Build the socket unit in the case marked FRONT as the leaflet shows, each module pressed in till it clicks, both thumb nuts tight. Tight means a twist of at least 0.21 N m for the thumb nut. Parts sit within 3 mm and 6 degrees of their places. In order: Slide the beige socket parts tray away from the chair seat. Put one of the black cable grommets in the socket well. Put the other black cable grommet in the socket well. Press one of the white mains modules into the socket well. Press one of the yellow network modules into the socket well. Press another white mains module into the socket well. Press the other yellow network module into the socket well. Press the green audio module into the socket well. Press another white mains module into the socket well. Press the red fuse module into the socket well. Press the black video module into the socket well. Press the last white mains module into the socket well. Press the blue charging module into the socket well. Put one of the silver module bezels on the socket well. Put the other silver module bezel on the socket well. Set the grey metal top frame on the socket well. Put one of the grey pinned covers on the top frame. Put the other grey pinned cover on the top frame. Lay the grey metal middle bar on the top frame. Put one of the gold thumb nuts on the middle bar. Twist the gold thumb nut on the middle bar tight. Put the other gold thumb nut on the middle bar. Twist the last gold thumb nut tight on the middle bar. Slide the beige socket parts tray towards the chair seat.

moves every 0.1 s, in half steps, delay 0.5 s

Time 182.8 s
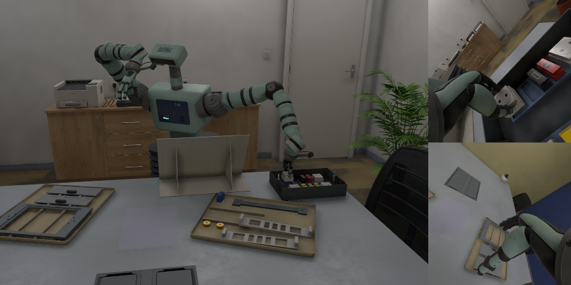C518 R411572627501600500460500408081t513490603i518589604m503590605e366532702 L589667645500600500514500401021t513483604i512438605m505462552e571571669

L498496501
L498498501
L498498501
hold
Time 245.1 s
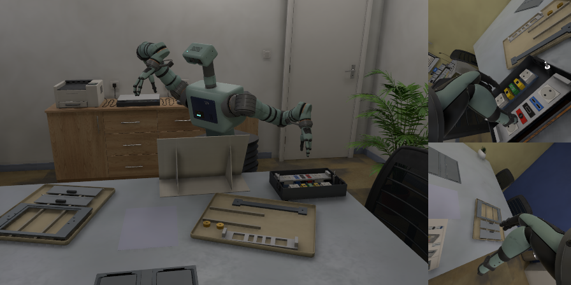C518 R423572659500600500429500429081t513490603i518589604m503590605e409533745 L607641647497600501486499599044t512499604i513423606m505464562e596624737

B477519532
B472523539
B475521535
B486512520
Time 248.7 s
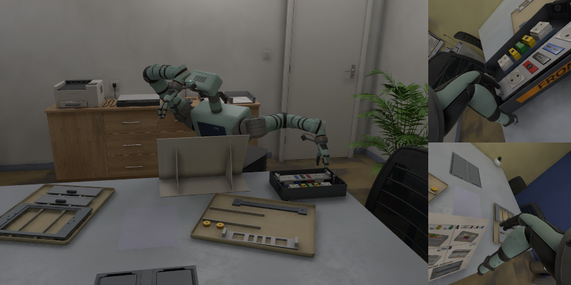C518 R450596652500600500438500421081t513490603i518589604m503590605e419560730 L634666662497600501475499597044t512499604i513423606m505464562e602629751

L500448503e511492491
Le505498496
L500496500
hold
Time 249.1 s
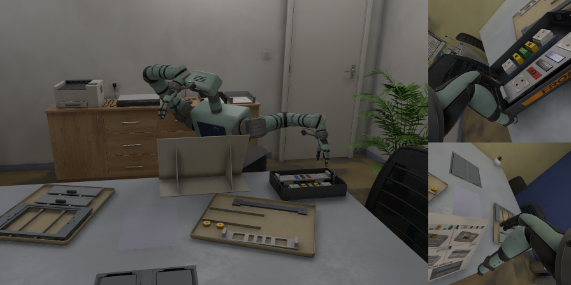C518 R450596652500600500438500421081t513490603i518589604m503590605e419560730 L634657662497600501475499597043t512499604i513423606m505464562e603628750

hold
hold
R500494503 L500494503497500500500
R502482506e504486505 L501486504e505492503
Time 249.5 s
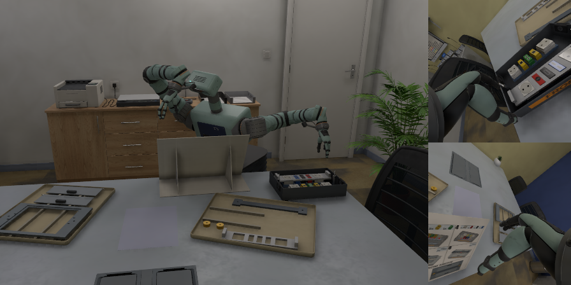C518 R449596652500600500438500421081t513490603i518589604m503590605e419561730 L634648662497600501475498597043t512499604i513423606m505464562e605626749

R504466507498500501500e508468509 L502472506498500501500e514480507
R505454509e512454511 L502460506e522470507
R504448507498500501500e513450510 L502452506e525462505
R500444503e513450510 L500446503e525458505
R497452500e512454508 L498450501e524462503
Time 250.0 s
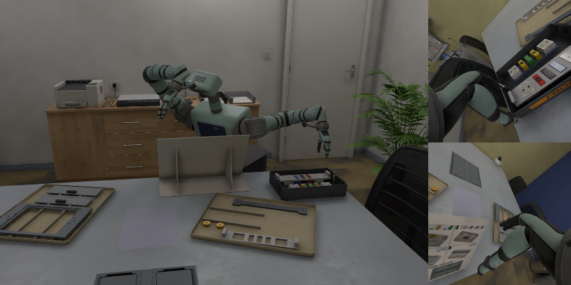C518 R450596652500600500438500421081t513490603i518589604m503590605e419560730 L634648662497600500475499597043t512499604i513423606m505464562e605626749

R497460500e509458508 L498456501e522468505
R498460501e509458508 L498458501e521470503
R498458504e509458508 L501458502e521468503
R498462504e508460506 L500462503e520470502
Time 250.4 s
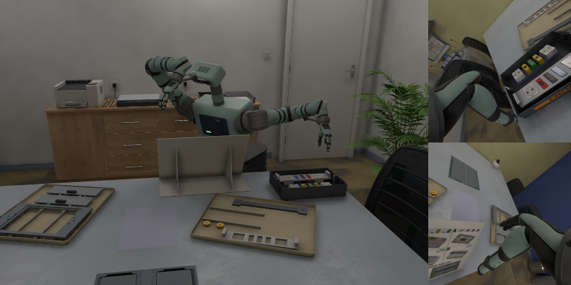C518 R451585653499600499438499421081t513490603i518589604m503590605e422551733 L635639663496600499475500597043t512499604i513423606m505464562e608620750

R500462503e508460506 L498460501e520470502
R498464501e508462503 L498460501e520470502
R497464500e508462503 L498460501e518470500
R497462500e510462505 L498458501e518468500
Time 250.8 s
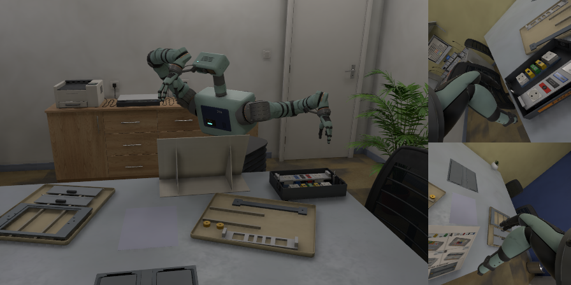C518 R450576653499600499438499421081t513490603i518589604m503590605e424541735 L635629662497600500475500597043t512499604i513423606m505464562e613612751

R497464500e508464503 L498460501e518470500
R497472503502500499500e505466503 L498468501e517476499
R496484501e503474500 L498480501502500499500e512484498
R497496500 L498490501
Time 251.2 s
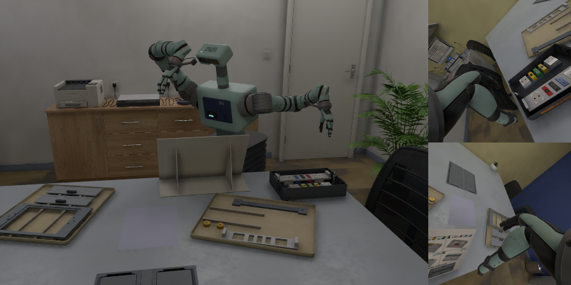C518 R450568653499600499438499421081t513490603i518589604m503590605e426532736 L634621662497600500475500597043t512499604i513423606m505464562e618605752

hold
hold
hold
hold
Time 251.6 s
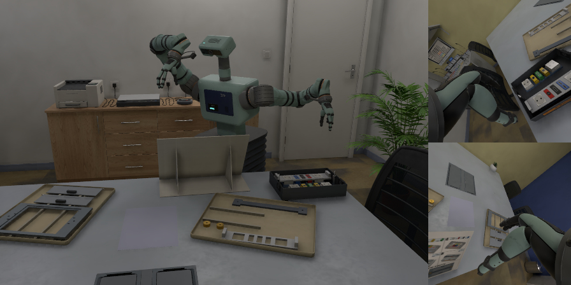C518 R450561652500600500438500421081t513490603i518589604m503590605e428524737 L634614662497600500475499597043t512499604i513423606m505464562e622599752

L500496503
L499500496497502503500
L493506480494504508500
L487512461489504512500
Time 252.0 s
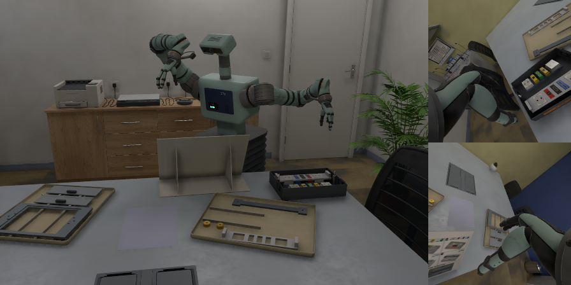C518 R449562652500600500438500421081t513490603i518589604m503590605e428523736 L634614662497600501475499597043t512499604i513423606m505464562e622598751

L479518442486506517500e517536462
L469524421481510524500e521540448
L458526402477514528500e521552432
L444524385473514531500e519558415
